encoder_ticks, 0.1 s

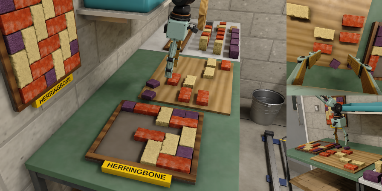R joints 17 38 95 3 43 -20, 837 -231 112, 8 2 -100, -2 100 2, 119. Torso joints 29. Base. Camera 621 846 622, 27 -81 -52, -95 -32 1
2240,2486,3124,2087,2533,1816,119,29,0,0,2048

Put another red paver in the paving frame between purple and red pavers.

2271,2505,3106,2073,2537,1800,119,29,0,0,2048
